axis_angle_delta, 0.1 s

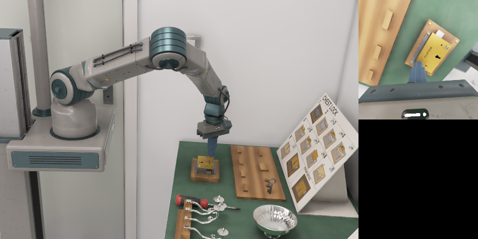R 534 57 66, 0 0 -100, -88 -48 0, 0. Base. Camera 328 -1328 779, 6 92 -39, 100 -4 4

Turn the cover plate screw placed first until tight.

position: 0.0 0.1 -0.3; rotation: 0.00 0.00 1.00 15.3; gripper: 0.0
base: 0.0 0.0 0.0
